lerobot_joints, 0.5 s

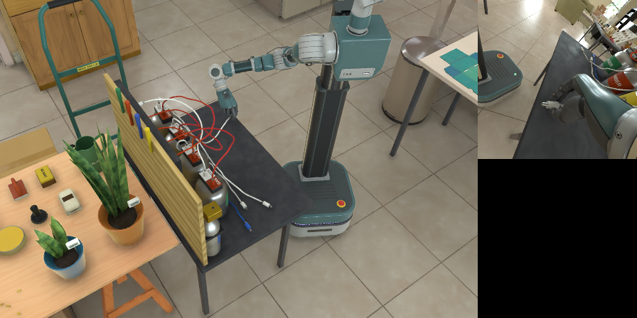R joints -46 6 83 81 83 -100 -108, -85 -468 755, 2 9 -100, 92 39 6, 11, tips 13 31 125, 25 55 127, 7 60 126, -10 43 56, -22 42 51. Torso joints 736. Base. Camera 1500 -564 2334, -64 5 -77, 7 100 1
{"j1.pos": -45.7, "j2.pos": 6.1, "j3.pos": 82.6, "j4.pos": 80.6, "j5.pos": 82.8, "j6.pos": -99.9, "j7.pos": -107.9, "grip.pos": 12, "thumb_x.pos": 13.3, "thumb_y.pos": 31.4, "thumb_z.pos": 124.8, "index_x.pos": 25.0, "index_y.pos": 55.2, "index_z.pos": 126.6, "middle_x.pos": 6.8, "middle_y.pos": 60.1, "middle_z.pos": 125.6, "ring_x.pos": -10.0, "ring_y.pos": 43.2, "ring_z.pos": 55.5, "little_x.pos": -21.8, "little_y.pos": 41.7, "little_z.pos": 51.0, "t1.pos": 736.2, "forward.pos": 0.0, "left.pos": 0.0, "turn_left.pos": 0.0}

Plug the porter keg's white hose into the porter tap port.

{"j1.pos": -43.6, "j2.pos": 3.9, "j3.pos": 93.4, "j4.pos": 77.5, "j5.pos": 89.3, "j6.pos": -93.1, "j7.pos": -102.0, "grip.pos": 0, "thumb_x.pos": 16.4, "thumb_y.pos": 49.6, "thumb_z.pos": 119.5, "index_x.pos": 22.1, "index_y.pos": 43.4, "index_z.pos": 122.3, "middle_x.pos": 6.2, "middle_y.pos": 52.3, "middle_z.pos": 122.4, "ring_x.pos": -10.1, "ring_y.pos": 43.5, "ring_z.pos": 55.3, "little_x.pos": -21.4, "little_y.pos": 41.6, "little_z.pos": 51.0, "t1.pos": 736.2, "forward.pos": -0.1, "left.pos": 0.0, "turn_left.pos": 0.0}
